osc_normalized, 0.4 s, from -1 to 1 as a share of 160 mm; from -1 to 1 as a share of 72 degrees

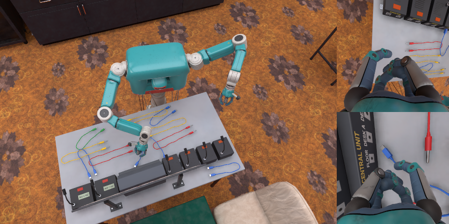R 554 -211 71, 37 -33 -87, -65 57 -50, 0, tips 0 15 98, 12 0 123, 0 -16 76, -12 0 123. L 362 414 293, 38 -17 -91, 82 -38 42, 0, tips 0 -15 99, 12 0 123, 0 15 77, -12 0 123. Base. Camera 1071 -109 1659, -46 9 -88, 16 99 1

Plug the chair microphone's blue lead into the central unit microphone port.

[0.072, -0.027, -0.116, 0.000, 0.001, 0.006, 1.00, 0.000, 0.000, 0.000, 0.000, 0.000, 0.000, 0.000, 0.000, 0.000, 0.000, 0.000, 0.000, 0.000, 0.000, 0.000, 0.000, 0.000, 0.000, 1.00, 0.000, 0.000, 0.000, 0.000, 0.000, 0.000, 0.000, 0.000, 0.000, 0.000, 0.000, 0.000, 0.000, 0.000, 0.000]
